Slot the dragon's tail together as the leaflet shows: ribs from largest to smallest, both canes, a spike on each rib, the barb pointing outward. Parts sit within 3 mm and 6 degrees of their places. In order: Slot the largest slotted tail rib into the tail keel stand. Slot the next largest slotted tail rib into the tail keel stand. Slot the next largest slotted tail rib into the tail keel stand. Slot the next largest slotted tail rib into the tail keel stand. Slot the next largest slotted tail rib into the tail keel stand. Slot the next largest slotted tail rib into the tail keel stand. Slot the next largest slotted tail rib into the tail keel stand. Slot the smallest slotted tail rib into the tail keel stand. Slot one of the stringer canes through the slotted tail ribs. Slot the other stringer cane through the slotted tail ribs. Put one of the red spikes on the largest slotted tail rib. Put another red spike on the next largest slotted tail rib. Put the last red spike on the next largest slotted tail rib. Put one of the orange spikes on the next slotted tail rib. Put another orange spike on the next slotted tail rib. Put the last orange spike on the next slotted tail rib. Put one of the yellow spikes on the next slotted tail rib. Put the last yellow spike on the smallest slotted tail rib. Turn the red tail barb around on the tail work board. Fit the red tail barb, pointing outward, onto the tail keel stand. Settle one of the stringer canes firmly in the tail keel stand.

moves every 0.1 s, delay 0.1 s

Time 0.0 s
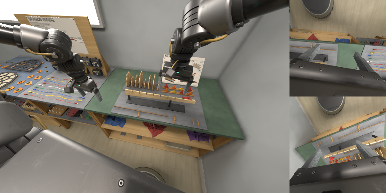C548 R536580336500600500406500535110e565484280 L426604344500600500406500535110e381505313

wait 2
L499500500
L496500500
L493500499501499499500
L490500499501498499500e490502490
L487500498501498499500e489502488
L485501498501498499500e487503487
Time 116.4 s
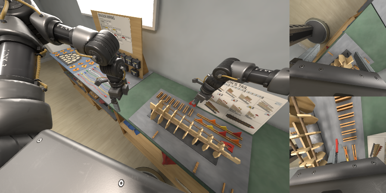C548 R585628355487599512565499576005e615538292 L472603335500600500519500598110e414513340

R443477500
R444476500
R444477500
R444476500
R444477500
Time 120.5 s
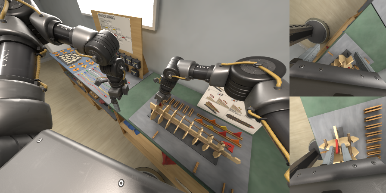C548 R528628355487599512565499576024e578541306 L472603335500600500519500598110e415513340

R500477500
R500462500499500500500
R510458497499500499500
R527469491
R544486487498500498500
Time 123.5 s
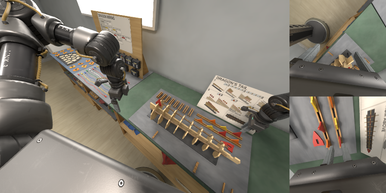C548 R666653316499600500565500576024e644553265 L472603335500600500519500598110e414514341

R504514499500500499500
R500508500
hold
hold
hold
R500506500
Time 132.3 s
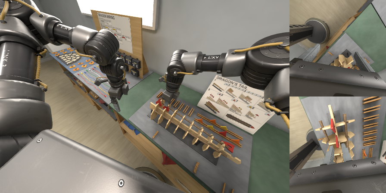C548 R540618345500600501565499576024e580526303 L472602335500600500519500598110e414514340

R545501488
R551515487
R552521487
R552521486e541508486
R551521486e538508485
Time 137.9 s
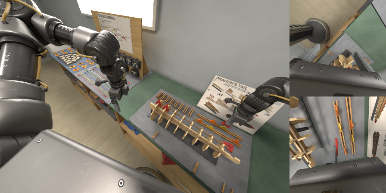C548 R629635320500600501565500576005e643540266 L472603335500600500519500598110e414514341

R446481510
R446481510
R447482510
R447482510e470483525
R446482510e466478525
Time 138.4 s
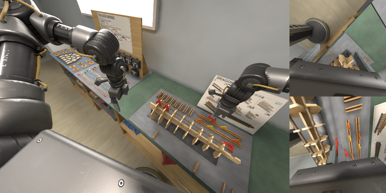C548 R603625325500600500565500576005e633533277 L472602335500600500519500598110e414513340

R447482510
R447481510
R447481510
R447481510e459482520
R448482510e455478518
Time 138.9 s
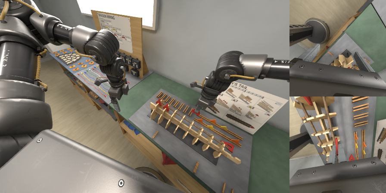C548 R577615330500600500565500576005e616525288 L472602335500600500519500598110e415513340

R448482510e455481516
R450485509
R464497506
R479510504
R493516502
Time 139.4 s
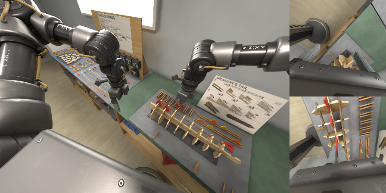C548 R553609335500600500565500576005e597518296 L472603335500600500519500598110e415514340

R499515501
R501509500
hold
R499500499
hold
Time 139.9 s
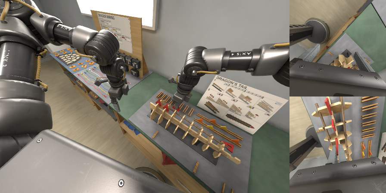C548 R551614336500600500565500576005e594522298 L472603335500600500519500598110e414514340

hold
R501505500
R501511500
R500517500
R500520500
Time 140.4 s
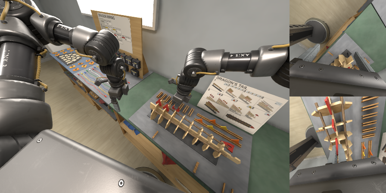C548 R551616336500600500565500576005e594524299 L472603335500600500519500598110e414514340

R500520500
R500517500
R500513500
R500511499
R500511499
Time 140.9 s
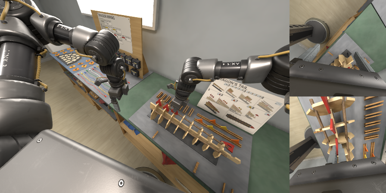C548 R551625336500600500565500576005e594530300 L472603335500600500519500598110e414514340

R500512500
R500512500
R500510500
R500506500
hold
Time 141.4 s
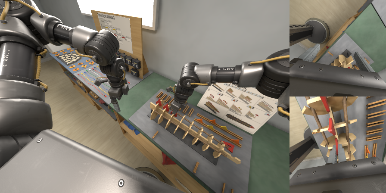C548 R551630335500600500565500576005e594534301 L472603335500600500519500598110e414514340

hold
hold
R500503500500500500519
hold
hold
hold
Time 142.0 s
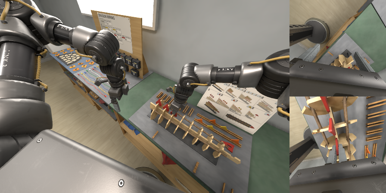C548 R551631336500600500565500576015e594534302 L472603335500600500519500598110e414514340

R500499500
R501494500
R501487500
R500473500
R502463500
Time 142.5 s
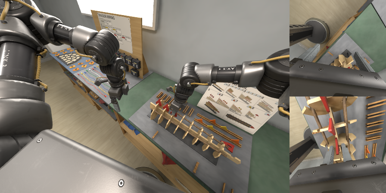C548 R551629336500600500565500576024e594533301 L472603335500600500519500598110e414514340

R513464501
R527475503
R541495505
R549512506
R552523506e526511491
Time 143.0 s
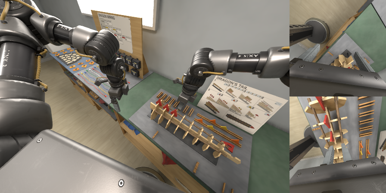C548 R560616337500600501565499576024e601524297 L472603335500600500519500598110e415514340

R552525507
R550524506
R549524505
R550524505
R551525506
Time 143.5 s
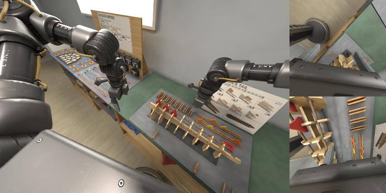C548 R585627340500600500565500576024e613530292 L472602335500600500519500598110e414513340

R550527507
R547530507e511527497
R540535505500500499500e507534499
R532541503e503534501
R519545502e498536503
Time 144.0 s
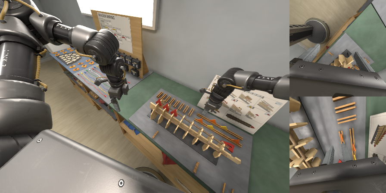C548 R608641343500600500565500576024e620542290 L472602335500600500519500598110e414513340

R508544501e496537504
R500535500e496531502
R499522500e497520502
R499509501
hold
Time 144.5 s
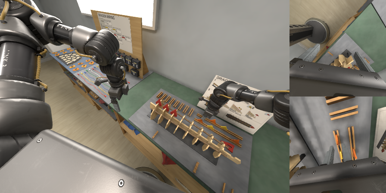C548 R613660343500600500565500576024e618557290 L472602335500600500519500598110e414513340

hold
hold
R500500500
R500503500
R500507500
R500513499
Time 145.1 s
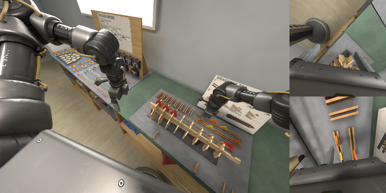C548 R613661343500600500565500576024e618558291 L472602335500600500519500598110e414513340

R500518500
R500519500
R500516500
R500510500
hold
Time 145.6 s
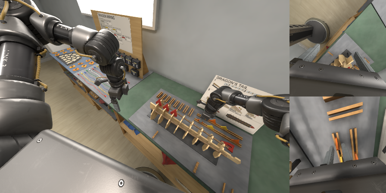C548 R613669343500600500565500576024e616564291 L472602335500600500519500598110e414513340

hold
hold
R500500500500500500476
hold
hold
hold
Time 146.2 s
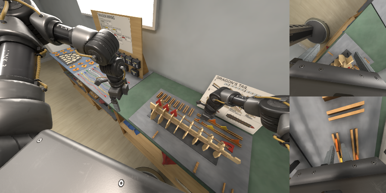C548 R613670343500600500565500576015e615565292 L472602335500600500519500598110e414514340

hold
hold
R500496499
R500490499
R500478500
R500463500
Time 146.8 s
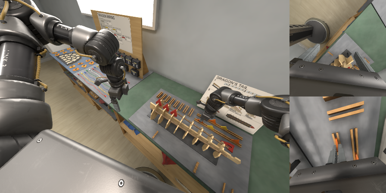C548 R613668343500600500565500576005e616564291 L472602335500600500519500598110e414513340

R498451499
R495444498
R487445495
R476447492
R465454488
